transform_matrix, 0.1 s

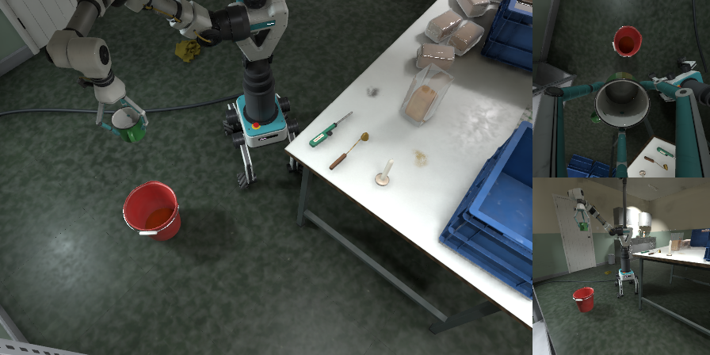R 501 -541 1117, 0 -1 -100, -51 86 0, 73, tips 0 -41 198, 38 23 199, -37 23 199. Base. Camera 1327 -293 2085, -47 11 -87, 26 96 -2
matrix: -0.863 -0.506 -0.005 0.501 -0.506 0.863 -0.006 -0.541 0.007 -0.003 -1.000 1.117; gripper: 0.073; thumb: 0.000 -0.041 0.198; index: 0.038 0.023 0.199; middle: -0.037 0.023 0.199
base: 0.000 0.000 0.000

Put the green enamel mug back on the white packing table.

matrix: -0.863 -0.506 -0.004 0.501 -0.505 0.863 -0.006 -0.540 0.007 -0.003 -1.000 1.118; gripper: 0.059; thumb: 0.000 0.008 0.183; index: -0.020 -0.012 0.174; middle: 0.021 -0.012 0.174
base: 0.010 0.048 0.082
